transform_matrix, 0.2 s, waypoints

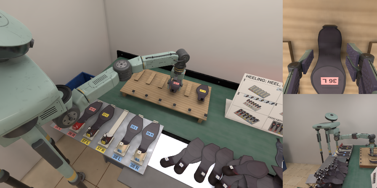R 894 -187 86, 0 0 -100, -33 95 0, 62. Base. Camera 145 -527 783, 54 46 -70, 68 -74 3
matrix: -0.945 -0.326 -0.002 0.894 -0.326 0.945 0.000 -0.187 0.001 0.000 -1.000 0.086; gripper: 0.062
base: 0.000 0.000 0.000

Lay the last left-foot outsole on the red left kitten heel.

matrix: -0.945 -0.327 0.003 0.894 -0.327 0.945 -0.003 -0.187 -0.002 -0.004 -1.000 0.076
